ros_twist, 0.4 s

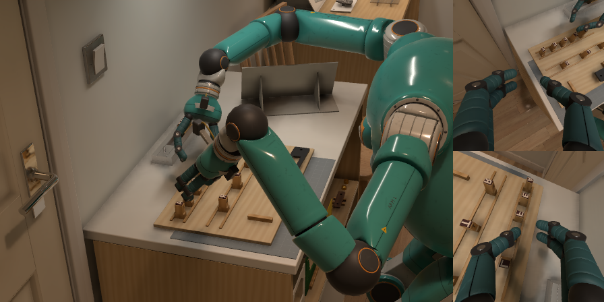R 564 95 82, 10 67 -73, 95 17 28, 24, tips 0 -21 145, 12 20 147, -12 21 147. L 472 369 180, 50 -36 -79, -58 -81 -1, 38, tips 0 28 145, 12 -27 146, -12 -27 146. Base. Camera 119 1546 943, 21 -85 -49, -97 -22 -4

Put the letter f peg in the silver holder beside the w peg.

right_twist: {linear: {x: -0.043, y: 0.105, z: -0.030}, angular: {x: 0.04, y: 0.00, z: 0.01}}
right_gripper: {position: 0.024}
right_thumb: {thumb_x: 0.000, thumb_y: 0.000, thumb_z: 0.000}
right_index: {index_x: 0.000, index_y: 0.000, index_z: 0.000}
right_middle: {middle_x: 0.000, middle_y: 0.000, middle_z: 0.000}
left_twist: {linear: {x: 0.000, y: 0.000, z: 0.000}, angular: {x: 0.00, y: 0.00, z: 0.00}}
left_gripper: {position: 0.038}
left_thumb: {thumb_x: 0.000, thumb_y: 0.000, thumb_z: 0.000}
left_index: {index_x: 0.000, index_y: 0.000, index_z: 0.000}
left_middle: {middle_x: 0.000, middle_y: 0.000, middle_z: 0.000}
cmd_vel: {linear: {x: 0.000, y: 0.000}, angular: {z: 0.000}}
